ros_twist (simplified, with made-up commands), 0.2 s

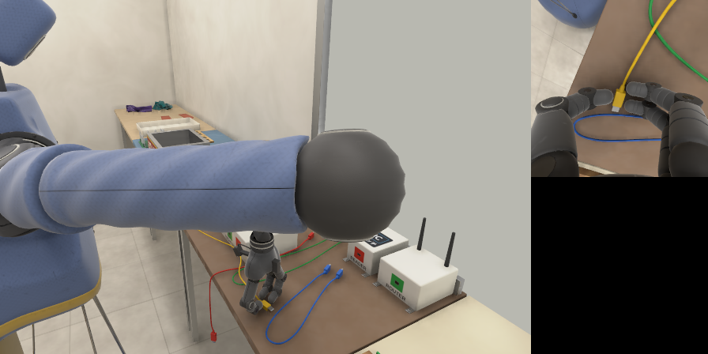R 525 -304 9, 1 0 -100, 91 41 1, 18, tips 0 -21 158, 15 19 160, -15 19 160. Base. Camera 159 -929 658, 48 80 -37, 86 -52 0

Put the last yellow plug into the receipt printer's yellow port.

twist: {linear: {x: 0.003, y: -0.002, z: -0.027}, angular: {x: 0.00, y: 0.00, z: 0.00}}
gripper: {position: 0.018}
thumb: {thumb_x: 0.000, thumb_y: 0.000, thumb_z: 0.000}
index: {index_x: 0.000, index_y: 0.000, index_z: 0.000}
middle: {middle_x: 0.000, middle_y: 0.000, middle_z: 0.000}
cmd_vel: {linear: {x: 0.000, y: 0.000}, angular: {z: 0.00}}
